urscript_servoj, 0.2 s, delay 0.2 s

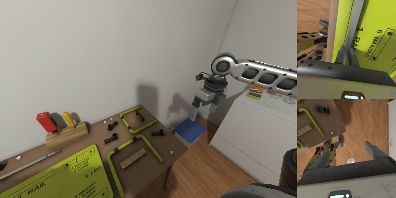R joints 68 93 -56 123 97 -99 31, 310 -390 272, 0 0 -100, 0 -100 0, 110. L joints 84 70 -126 131 -122 61 -8, 265 272 40, 0 1 -100, 98 21 0, 15. Torso joints 468. Base. Head -26 34. Camera 120 -38 561, 75 -36 -55, -43 -90 0
servoj([1.1789, 1.6188, -0.9747, 2.1502, 1.6966, -1.7283, 0.5481]) # right
rq_move(0) # right
servoj([1.4610, 1.2234, -2.2038, 2.2802, -2.1334, 1.0720, -0.1388]) # left
rq_move(220) # left
set_torso([0.468])
set_base([0.000, 0.000, 0.0000])
set_head([-0.4451, 0.5862])

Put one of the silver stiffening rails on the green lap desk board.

servoj([1.4398, 1.2135, -2.2081, 2.2658, -2.1523, 1.0566, -0.1301]) # left
rq_move(255) # left
set_base([0.000, 0.000, 0.0001])
